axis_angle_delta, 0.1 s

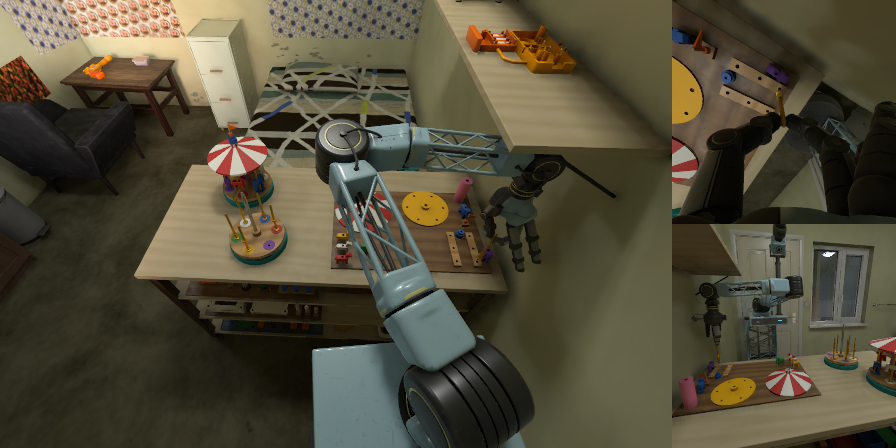R 485 -327 182, -7 -4 -100, -94 -34 8, 2, tips 0 -15 175, 30 119 162, 0 10 178, -30 118 163. Camera 15 197 900, 61 -5 -79, -8 -100 0

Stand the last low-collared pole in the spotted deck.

position: 0.6 3.8 2.3; rotation: 0.20 0.98 0.06 0.1; gripper: 0.0; thumb: 0.0 0.8 -0.3; index: 0.0 -0.8 0.6; middle: 0.0 -1.3 -0.6; ring: 0.0 -0.8 0.6
